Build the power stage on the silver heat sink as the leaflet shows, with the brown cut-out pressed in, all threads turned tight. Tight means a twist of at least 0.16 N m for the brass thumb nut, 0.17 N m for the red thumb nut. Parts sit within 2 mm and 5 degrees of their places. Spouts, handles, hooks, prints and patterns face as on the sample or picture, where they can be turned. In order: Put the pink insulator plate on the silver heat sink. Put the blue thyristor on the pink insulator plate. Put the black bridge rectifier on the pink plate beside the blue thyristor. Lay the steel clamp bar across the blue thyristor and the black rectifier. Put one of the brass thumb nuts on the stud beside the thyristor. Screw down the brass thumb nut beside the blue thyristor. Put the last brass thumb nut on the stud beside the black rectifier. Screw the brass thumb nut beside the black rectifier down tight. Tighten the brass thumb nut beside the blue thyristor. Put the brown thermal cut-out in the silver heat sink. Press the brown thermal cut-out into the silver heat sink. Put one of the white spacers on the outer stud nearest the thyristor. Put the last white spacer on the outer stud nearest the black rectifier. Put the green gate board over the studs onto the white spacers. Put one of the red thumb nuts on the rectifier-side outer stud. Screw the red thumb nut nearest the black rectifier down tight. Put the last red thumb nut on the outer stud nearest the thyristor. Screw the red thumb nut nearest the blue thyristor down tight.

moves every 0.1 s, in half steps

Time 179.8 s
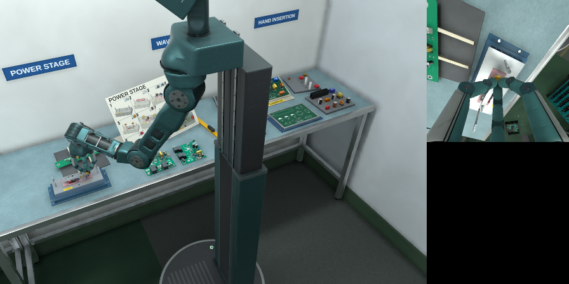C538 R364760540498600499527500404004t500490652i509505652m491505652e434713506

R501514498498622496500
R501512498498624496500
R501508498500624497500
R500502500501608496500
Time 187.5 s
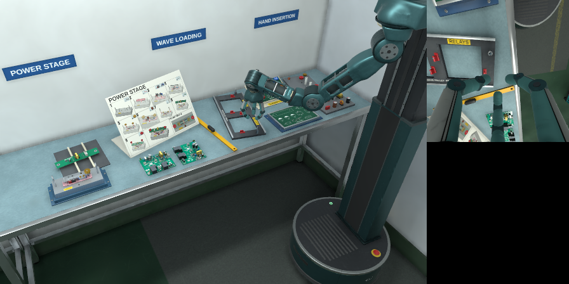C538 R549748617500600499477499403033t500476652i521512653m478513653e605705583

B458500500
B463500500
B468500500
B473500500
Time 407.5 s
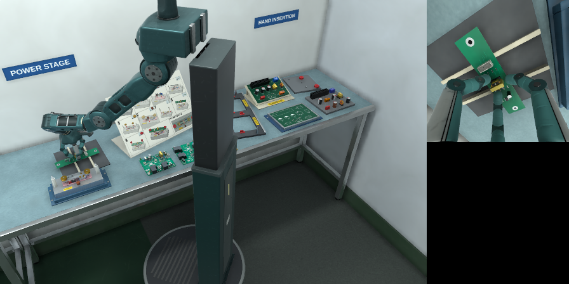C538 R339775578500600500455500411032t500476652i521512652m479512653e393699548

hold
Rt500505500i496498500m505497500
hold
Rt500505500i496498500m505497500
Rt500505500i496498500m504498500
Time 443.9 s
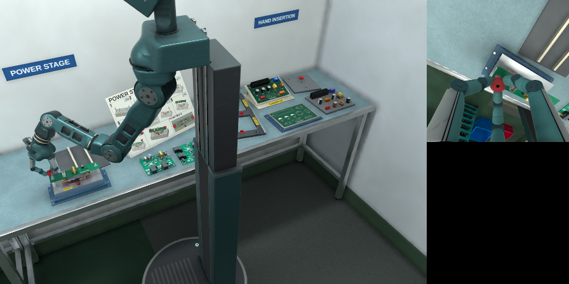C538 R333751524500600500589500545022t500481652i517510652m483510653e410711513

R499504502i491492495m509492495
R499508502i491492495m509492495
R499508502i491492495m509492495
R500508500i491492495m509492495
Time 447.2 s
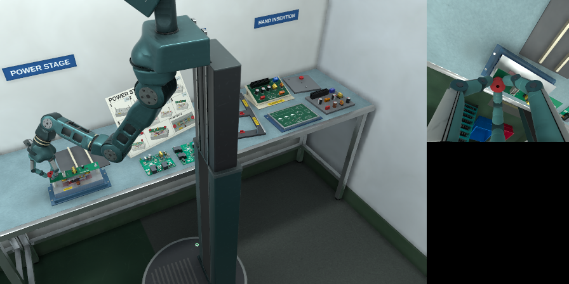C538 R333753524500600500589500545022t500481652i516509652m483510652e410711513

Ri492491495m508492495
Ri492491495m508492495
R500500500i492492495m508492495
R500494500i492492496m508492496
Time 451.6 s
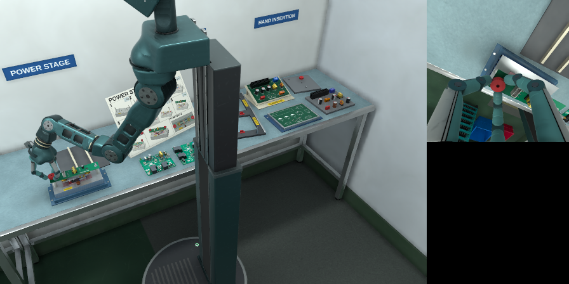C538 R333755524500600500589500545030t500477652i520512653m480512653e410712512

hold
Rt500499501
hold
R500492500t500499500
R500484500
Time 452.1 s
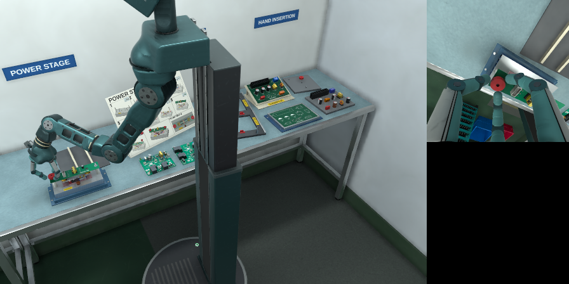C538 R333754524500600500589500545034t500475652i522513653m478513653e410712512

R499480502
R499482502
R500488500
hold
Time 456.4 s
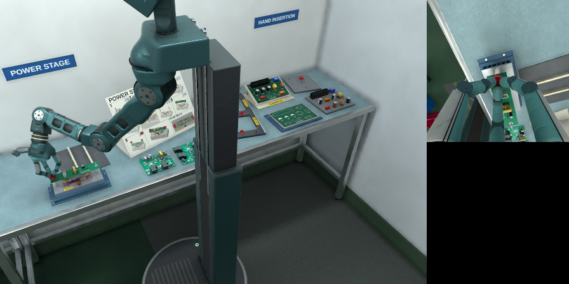C538 R333752524500600501521499598009t500487652i511506652m489506652e400703518

R502508501497438500500
R503512500499526502500
R504514498500590500500
R503514497500612500500
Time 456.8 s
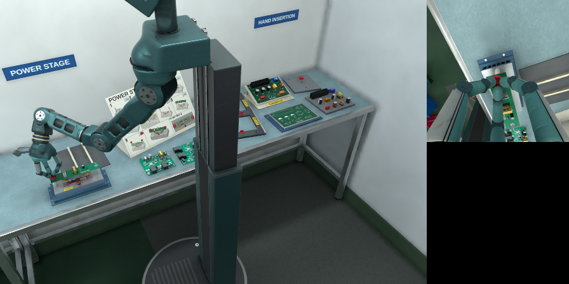C538 R333753525500600500543500590008t500487652i511507653m491505651e401703518

R503512497500616500500m498501502
R501512498500616500500m497502502
R500508497500616500500t500501500
R498502496500614500500m496502503
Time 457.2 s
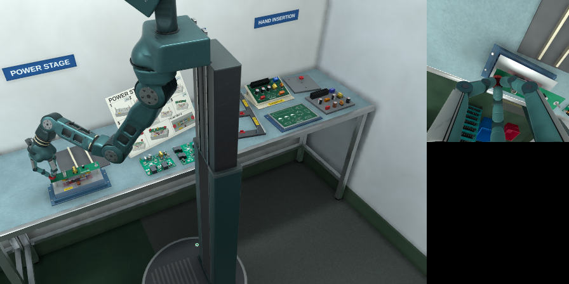C538 R334753525501600501593499538008t500487652i512507653m491505651e410712512

R497496497
R497492497500476503500i499499499m495503503
R498492499500412503500
R497496500500392500500m499500500
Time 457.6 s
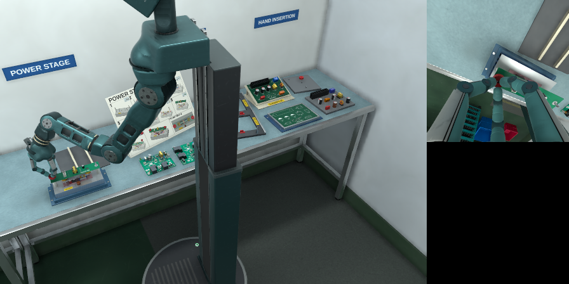C538 R333752524500600500592500540011t500488652i511507652m487508654e410712512

R499498502500388500500m502499499
R499498502500386500500
R497502500500386500500m502499499
R497506500500388500500
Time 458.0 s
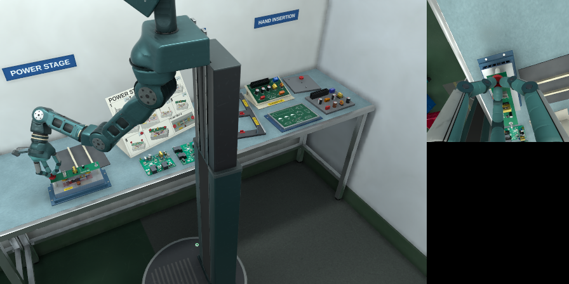C538 R333752524500600501521499598009t500488652i511506652m489507653e400703518

R500510500497438500500
R503512500497526500500
R504514501500590500500
R504514498500612500500
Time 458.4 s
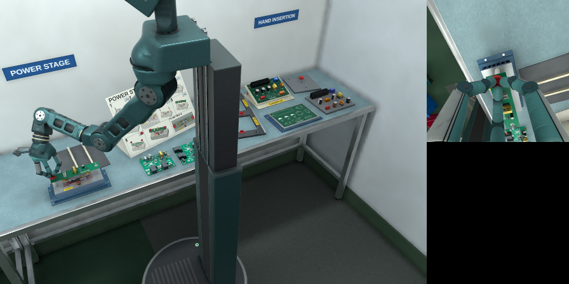C538 R333753525500600500543500590008t500487653i511507652m491505651e401703518

R503514497500616500500
R501512496500616500500i499500501m497502502
R500508497500616500500
R498502496500616500500
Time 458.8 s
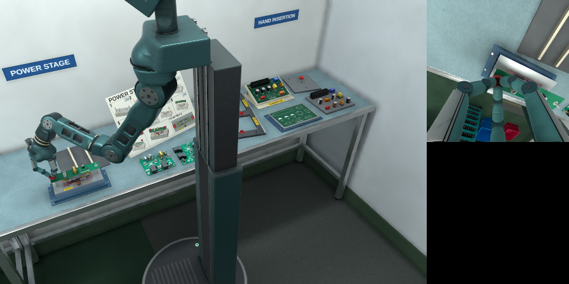C538 R334753525501600500592499538008t500487652i512507653m491505651e410712512

R495496496500566503500m496502503
R497492495500476503500i499499499
R500494497500414500500m497502501
R497496500499392502500m499501500
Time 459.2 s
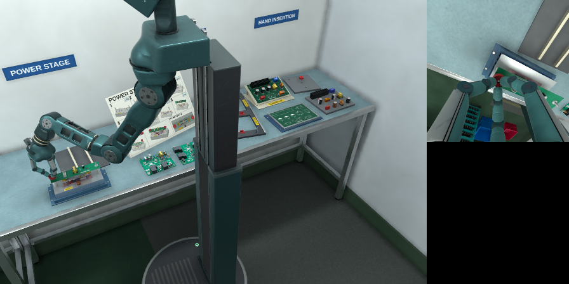C538 R333752524501600501587499549010t500488652i511506653m487507654e410711512

R497498503499388502500m501499499
R497498503499386502500
R499502502500386500500
R500506500500388500500
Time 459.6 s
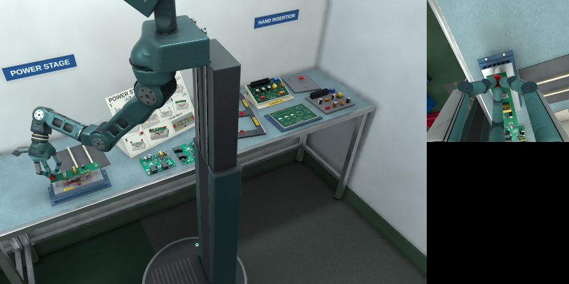C538 R333752524500600501521499598009t500488652i511506652m488507653e400703518

R500508497500438500500i501500500
R501512498500526500500
R503516500500590500500
R503516500500612500500
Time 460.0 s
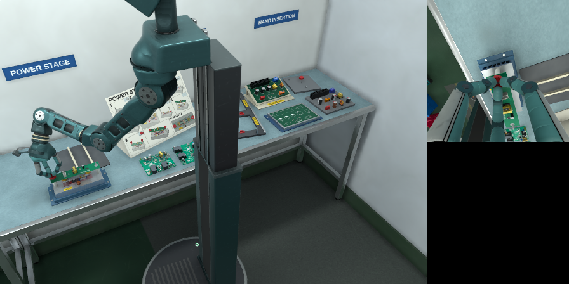C538 R333753525500600501543499590009t500487653i512507653m490506651e400703518

R503514500500616500500
R500514497500618500500
R500510497500616500500
R497502497500616503500
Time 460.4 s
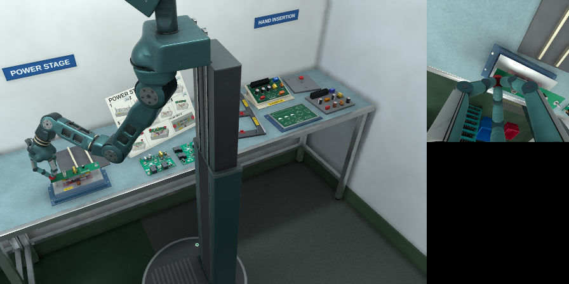C538 R334753525501600500596499528009t500487653i512507653m490506651e410712512

R497496497500566503500m498501502
R497492497500476503500i499499500
R498492499502412501500m498501501
R499496502502392501500m500500499
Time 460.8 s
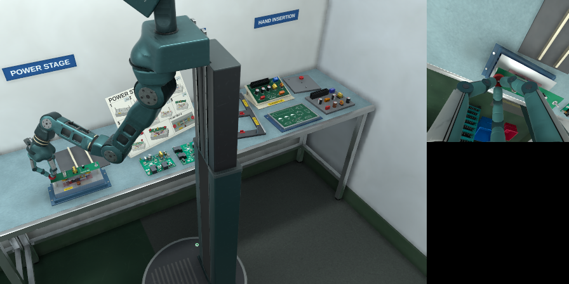C538 R333752524500600501587499550010t500488652i511507653m488507653e410712512

R499498502500388500500
R497498503498388499500
R497502500499386502500
R497506500499388502500
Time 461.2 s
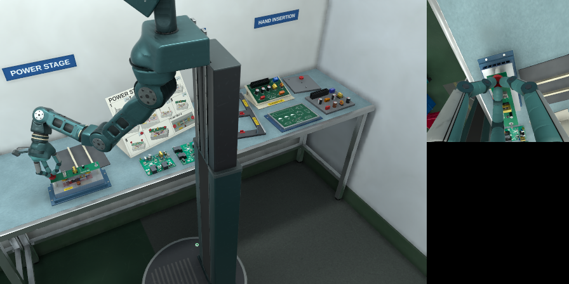C538 R333752524499600501521499598009t500488652i511506653m489506652e400703518

R500506500498412499500
R500500500498456499500
hold
hold
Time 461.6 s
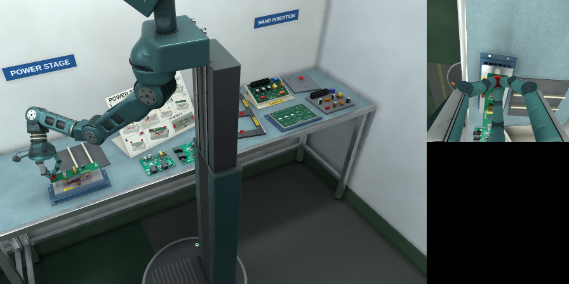C538 R333752524500600500491500600009t500488652i511506653m489506652e394696520

hold
hold
R500502500
R499502502
hold
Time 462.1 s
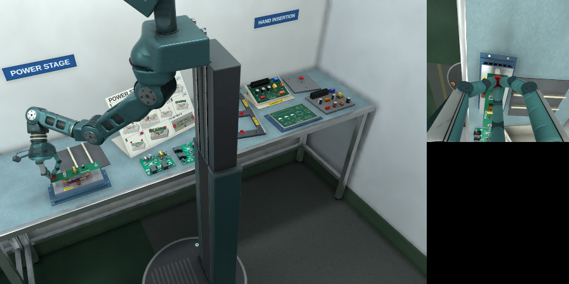C538 R333752524500600500492500600009t500488652i511506653m489506652e394696520

Rt500499500
hold
hold
R503508500502546501500
R503514500502592501500
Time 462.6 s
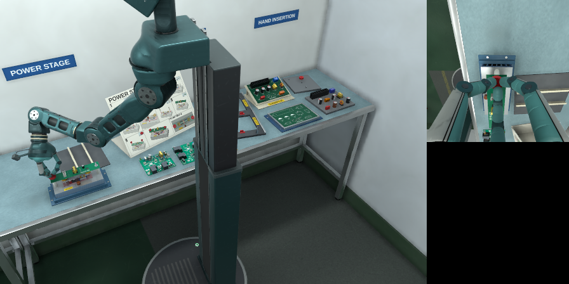C538 R333753525499600501514500599008t500488652i511506653m489506652e396698519

R506516500500612500500m500500501
R504514498498614499500
R503514497498614499500t500498502
R500514497501614498500m498501502
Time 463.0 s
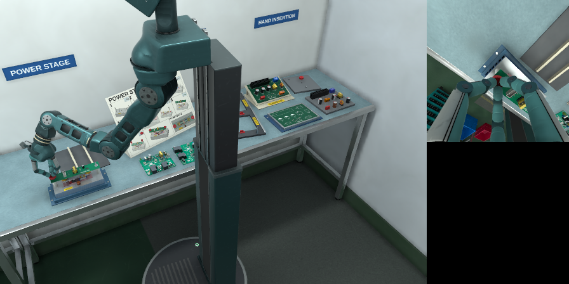C538 R333753525500600500577500564007t500488651i511507653m490506651e408709515

R500508497501614498500
R498500496500598500500t500497502m498501502
R497496497502520501500i499500499m497502502
R497494497502438501500
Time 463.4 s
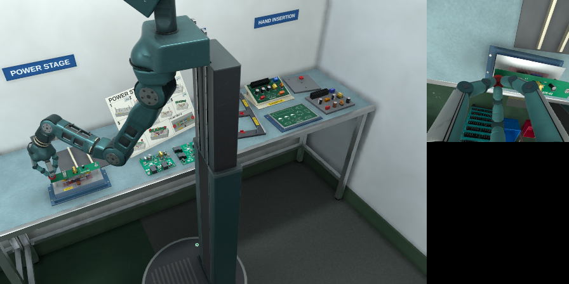C538 R333752525500600500599500514011t500487653i513508654m489506653e412713510

R498496499500396500500t500500499
R499498502500388500500t500501499m500500499
R499498502500388500500
R499498502500386500500m501499499
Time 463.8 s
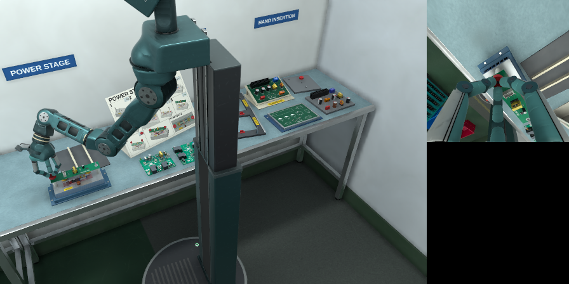C538 R333752524500600501550499586010t500487652i511506652m488507653e405707516

R499504502500388500500
R499508502498404499500
R501512498498480499500
R503514500500564500500
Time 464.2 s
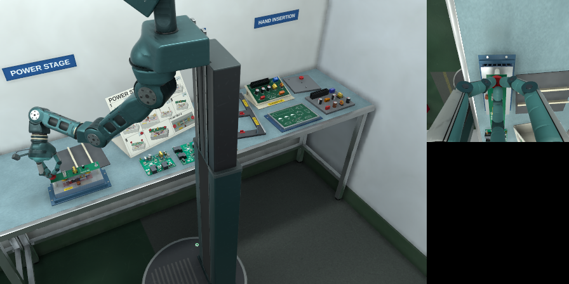C538 R333753525500600500515500599009t500487653i511506652m490506651e396699519

R504514498500606500500
R503514497500616500500
R500514497500616500500m498501502
R500512497500616500500
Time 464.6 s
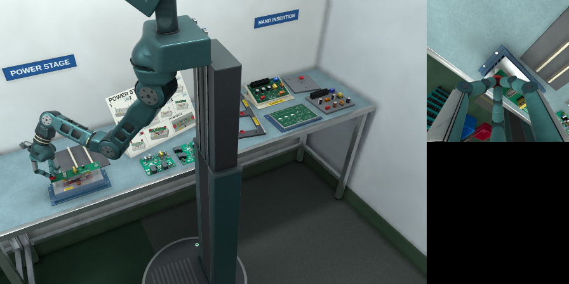C538 R334753525500600500576499565008t500487652i511507652m491505651e407709515

R500506497500616500500t500501500m497502502
R497500497500600503500
R495496496500522503500m496502503
R497492497502438501500
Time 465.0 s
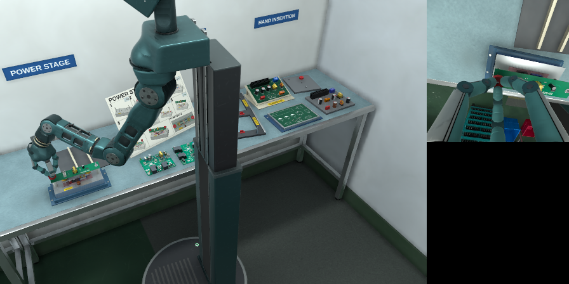C538 R333752524501600500598499521010t500488652i512507653m489507653e412713510

R497494500502398501500i498499500m497502502
R497498503499388502500m500500499
R499498502499388502500m501499499
R497498500500386500500m502499499
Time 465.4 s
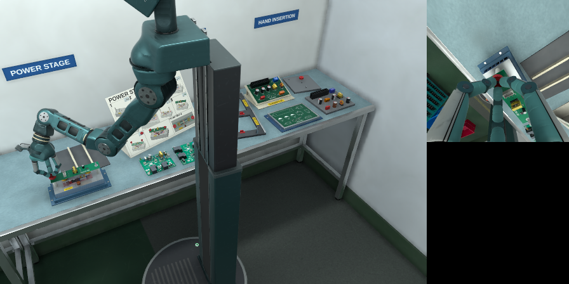C538 R333752524500600500559500581010t500488652i511506653m488507653e405707516

R497504500500388500500
R498506499500404500500
R501512498500480500500
R502516501500564500500
